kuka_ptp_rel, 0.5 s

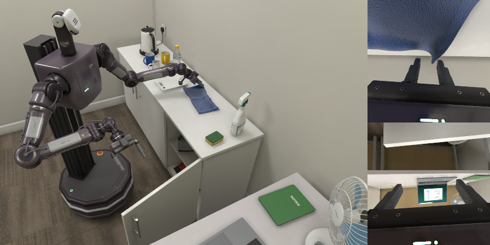R joints 13 60 -38 131 11 -86 72, 508 -290 876, 71 -41 -57, 50 87 0, 110. L joints 19 28 27 71 -18 -51 24, 608 641 786, 61 42 -67, -56 83 0, 34. Torso joints 626. Camera 952 -1010 1802, -21 74 -64, 96 29 2

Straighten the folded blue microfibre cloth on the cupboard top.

L: PTP_REL {A1 0.08, A2 -0.34, A3 0.90, A4 3.02, A5 -1.28, A6 -2.96, A7 0.61}
